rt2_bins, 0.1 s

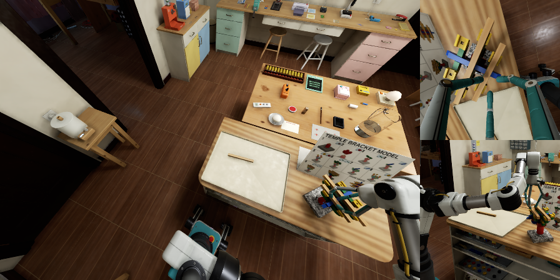R 572 -454 222, 0 0 -100, -75 66 0, 35, tips 0 -24 200, 21 12 199, -21 12 200. Base. Camera 219 22 933, 41 25 -88, 50 -87 -1

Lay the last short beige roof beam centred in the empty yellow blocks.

0 130 146 128 128 128 138 203 128 128 128 128 128 128 128 128 128 128 128 128
